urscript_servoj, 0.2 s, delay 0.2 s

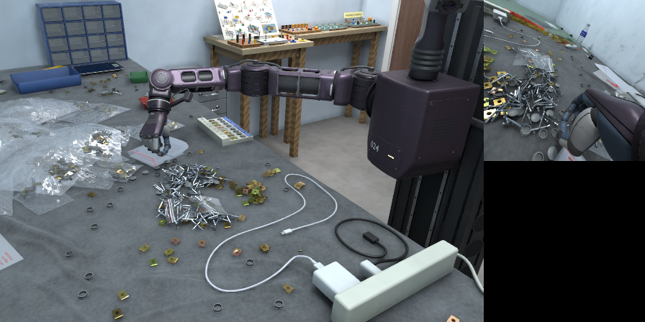R joints 91 39 -91 37 127 -78 -54, 609 -269 40, -17 13 -98, 62 78 0, 0, tips 15 33 89, 16 45 91, 6 37 55, -9 35 49, -18 34 45. Torso joints 433. Base. Camera 726 705 512, -29 -84 -45, -95 32 1
servoj([1.5943, 0.6822, -1.5900, 0.6428, 2.2214, -1.3616, -0.9349])
rq_move(255)
set_thumb([0.015, 0.033, 0.089])
set_index([0.016, 0.045, 0.091])
set_middle([0.006, 0.037, 0.055])
set_ring([-0.009, 0.035, 0.049])
set_little([-0.018, 0.034, 0.045])
set_torso([0.433])
set_base([0.000, 0.000, 0.0000])

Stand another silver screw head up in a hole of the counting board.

servoj([1.5966, 0.6746, -1.5896, 0.6267, 2.2208, -1.3688, -0.9405])
set_thumb([0.015, 0.034, 0.089])
set_index([0.016, 0.043, 0.090])
set_middle([0.006, 0.037, 0.056])
set_ring([-0.008, 0.036, 0.050])
set_little([-0.018, 0.034, 0.046])
set_base([0.000, 0.000, -0.0001])
